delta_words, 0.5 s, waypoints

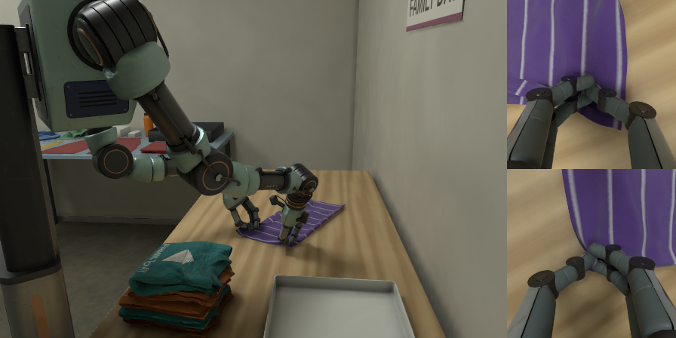R 86 544 1093, -14 92 36, 59 -22 78, 0, tips 0 -4 144, 12 5 146, -12 7 146. L -20 543 1192, 48 87 -13, -59 22 -78, 0, tips 0 3 142, 12 -5 144, -12 -5 145. Base. Camera 565, -1 28 96, 100 3 0

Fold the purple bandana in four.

R right 0t500508497i500493497m500491496 L left 3 up 4 near 4 tipnear 1 cw 1 tipleft 1 open 21t500517503i500486502m500486502 B500500500
